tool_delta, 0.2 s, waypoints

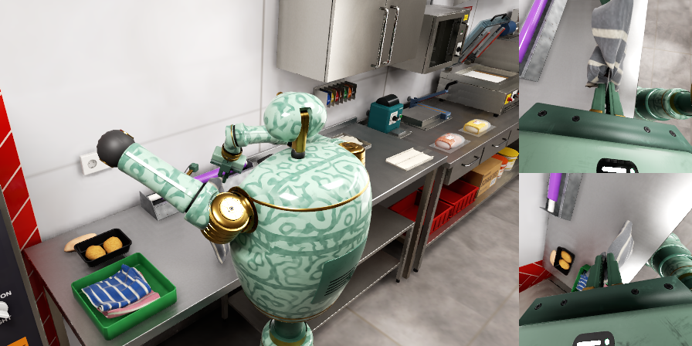R -112 759 1337, -26 92 28, 95 30 -11, 8. L -184 822 1265, 38 75 54, 67 18 -72, 4. Base. Camera 1105, 1 48 88, 100 -3 0

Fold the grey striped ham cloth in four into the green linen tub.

R505497493504502507496 L508492490505493504502
